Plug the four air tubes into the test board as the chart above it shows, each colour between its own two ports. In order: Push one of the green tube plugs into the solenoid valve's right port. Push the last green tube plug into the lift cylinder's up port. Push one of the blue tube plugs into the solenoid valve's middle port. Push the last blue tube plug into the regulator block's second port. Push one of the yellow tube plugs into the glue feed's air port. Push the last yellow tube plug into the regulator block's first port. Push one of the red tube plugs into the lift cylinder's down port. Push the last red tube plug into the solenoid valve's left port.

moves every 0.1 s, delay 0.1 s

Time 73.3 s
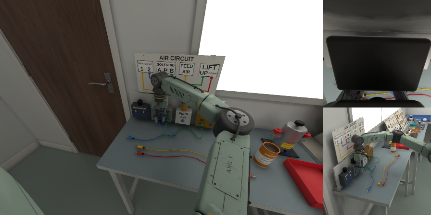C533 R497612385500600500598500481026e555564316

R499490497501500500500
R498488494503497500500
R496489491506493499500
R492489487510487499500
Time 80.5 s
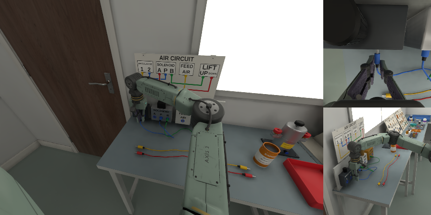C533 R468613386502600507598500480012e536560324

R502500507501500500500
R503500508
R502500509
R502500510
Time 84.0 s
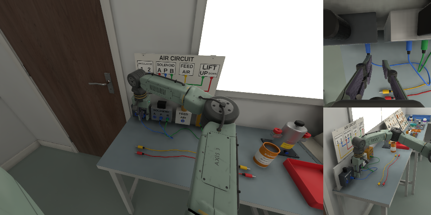C533 R475606381502599515595502470026e546555318

R549495464513519502500
R552496464512520502500
R553497464512521502500
R553498465512521503500e543497445
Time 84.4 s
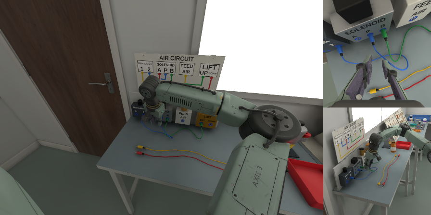C533 R496603366507594533584513447026e569553301

R553499465511521504500e539500442
R554500465510522505500e535504439
R553501466508521505500e530509439
R553502466507522505500e525512438
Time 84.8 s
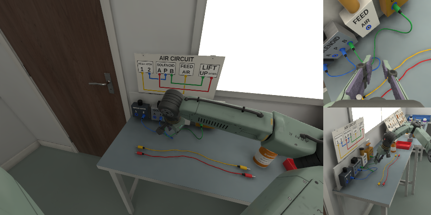C533 R518603352514588546563528428026e587554276

R553503466506523505500e520514438
R554504465505524505500e515516437
R555504466504524505500e510517437
R554505466502523505500e505517439
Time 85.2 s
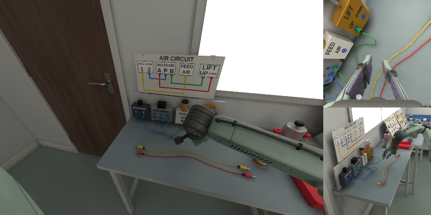C533 R540604337522584549534540415026e596560250

R554507465501524505500e500515442
R554508465500524505500e494508444
R551510468499523504500e490500452
R545511471498521503500e491502463
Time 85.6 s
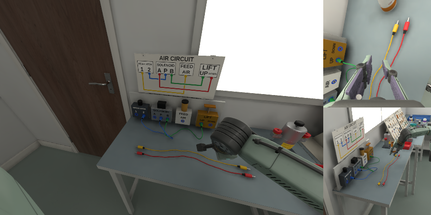C533 R563607323531585542501544410026e596566224

R535513477498517502500e493504476
R523514485498512501500e497504486
R512511493499507500500
R505505497
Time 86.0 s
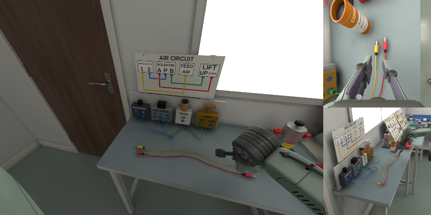C533 R578612313537587532477542412026e593568212

hold
hold
hold
R504502505494500506500
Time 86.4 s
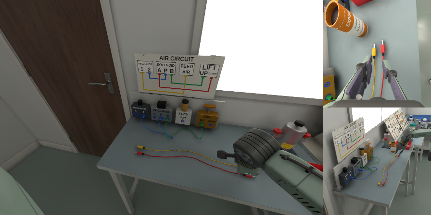C533 R580613312538587530475541413026e593568211

R509504510487500512500
R513507515484500515500
R515510517484499516500
R513515515484499515500
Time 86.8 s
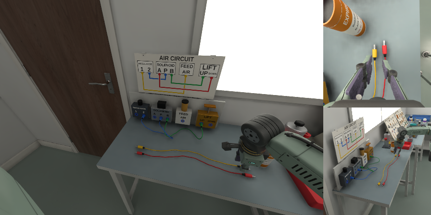C533 R584616317523596514470521407026e596567220

R510519511485500514500e506505532
R505518505491500508500e503505520
R502515501e501505506
R500510500
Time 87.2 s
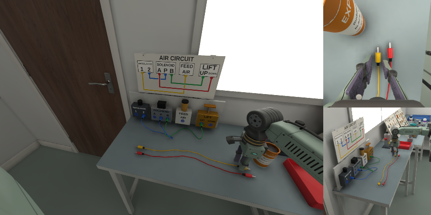C533 R587623321506600497469499405026e598569233

R500507500500500500474
hold
R500502500
hold
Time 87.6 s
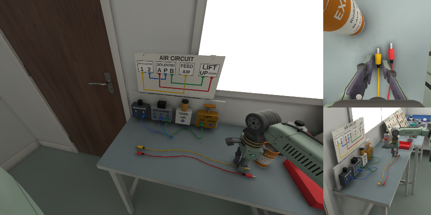C533 R587625321506600497469500405020e598571234

hold
hold
hold
hold
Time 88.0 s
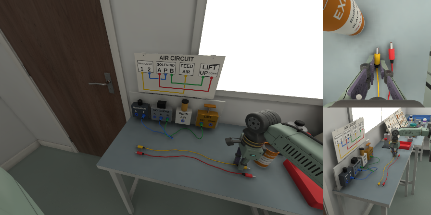C533 R587625321506600498469500405013e598571233

hold
hold
R500501499500500500500
hold
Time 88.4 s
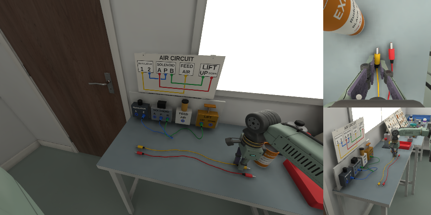C533 R587625321507600498469500405012e598571234

hold
R499495499
R498487500501499500500
R494478504505495499500
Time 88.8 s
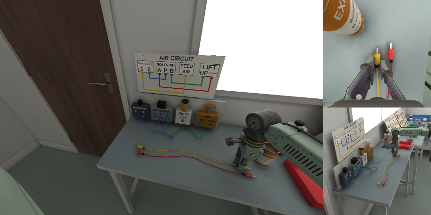C533 R587623321506600498469500405012e598570233

R488474508509490497500
R477474514515483495500
R468477520519477493500e499503489
R462483524520473492500e500507493
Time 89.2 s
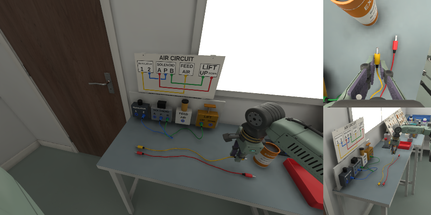C533 R580613325510598515487517402012e598569231

R460488525519472491500
R459492526516471491500
R460494526513471491500
R459496527509469492500e503509520
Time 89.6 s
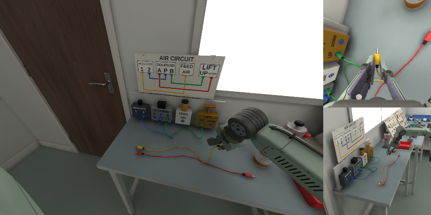C533 R563608335511589544530539413012e598573230

R459498528506467493500e502505526
R460500529501466495500
R462502528496467498500
R463504529492467501500
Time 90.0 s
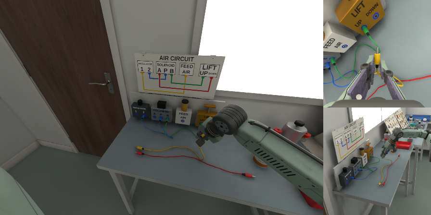C533 R546608347495586550569539439012e599576242

R465506531490469504500
R470508531489471507500e489507555
R476509529489475508500
R485509526491479508500
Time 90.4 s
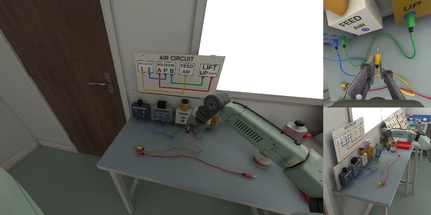C533 R532610360471591529587538469012e596578265

R493509523494486506500
R499506519497492503500
R502503515
R503500510
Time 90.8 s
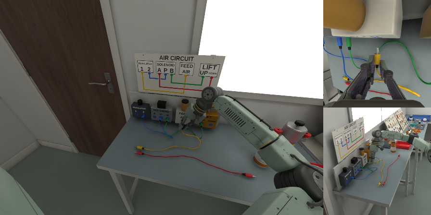C533 R529613369460590515589542482012e590582280

R502500507
hold
hold
hold
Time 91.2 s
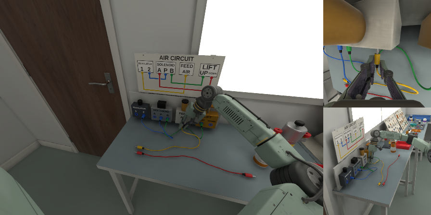C533 R530613371460591515589542482012e589582282

hold
R501499503501500500500
R502499506
R502499507
R502500508
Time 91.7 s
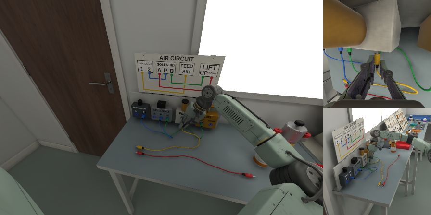C533 R530613373461590516589542483012e589582283

R502500509
R502500510501501500500
R503500510e498495503
R503500510502501500500e500496503
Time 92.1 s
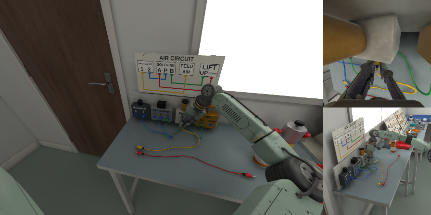C533 R531613376460590515589542483012e588582286

R503500510
R503500512
R503500512503502499500
R504500513
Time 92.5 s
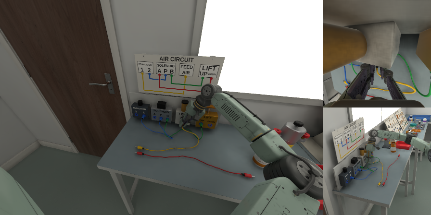C533 R531614377460590514589542483012e587582287

R503500512
R503500512
R503500513504502500500
R503500512
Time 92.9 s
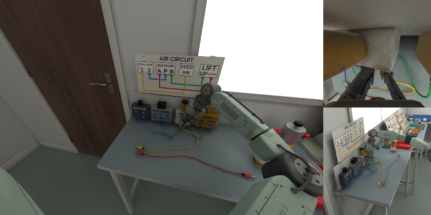C533 R531614378460591514589542483012e586582288

R502500507504502500500
R501500502503502500500
R501500500
R500500499
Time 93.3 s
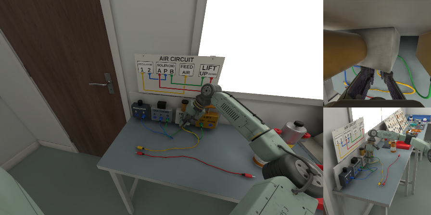C533 R531614377460591515589542483012e587582287

R500500499
R500500499500500500500
hold
hold
R500500499500500500514
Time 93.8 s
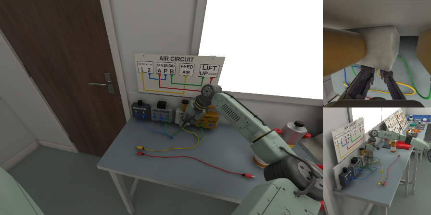C533 R531614377460590517589542483012e587583286

hold
hold
hold
hold
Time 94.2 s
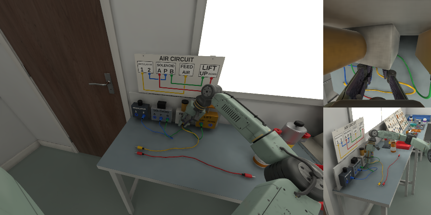C533 R531614377460590517589542483027e588583286

hold
R500499499
R502495497
R503490495
R501488490503497499500
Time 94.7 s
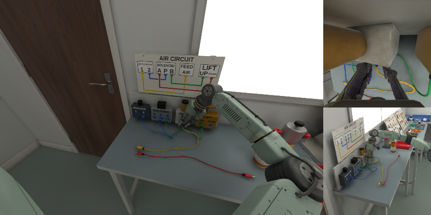C533 R532612376460590517589542483026e588582285

R496488486507493497500
R488488480511489494500e509494481
R480488476515485492500
R472490472518482489500
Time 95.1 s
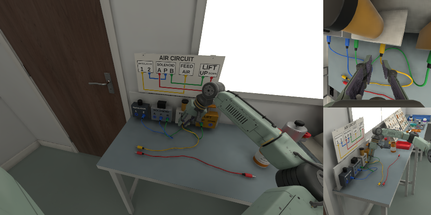C533 R529606369464590523593538498026e590579280

R467492472520480488500
R463496472520479487500e504498489
R461497473519478486500e502494494
R462499474517478485500e498489501
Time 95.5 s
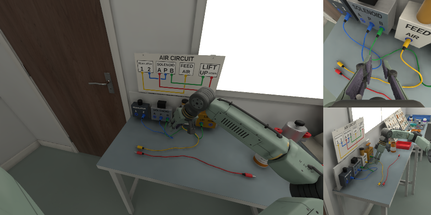C533 R514604357471587540593515534026e593580273

R461502475515478484500e496489508
R460502474513476483500e492482514
R460504475510476482500
R459506475507474482500
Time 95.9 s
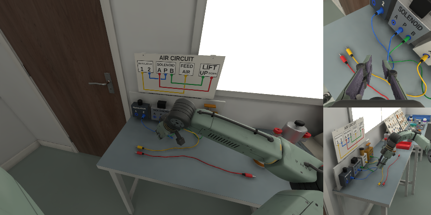C533 R498604346477584550576484563026e592574276

R461509476505474483500
R466512479503476485500
R471514483501479488500
R480515488500483491500e488493517
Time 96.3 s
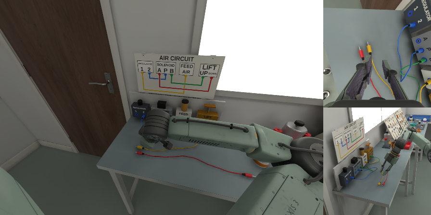C533 R482609337480585548543464583026e584565288

R490513494500488495500
R496508498500494498500
R498503499499498499500
R500500500
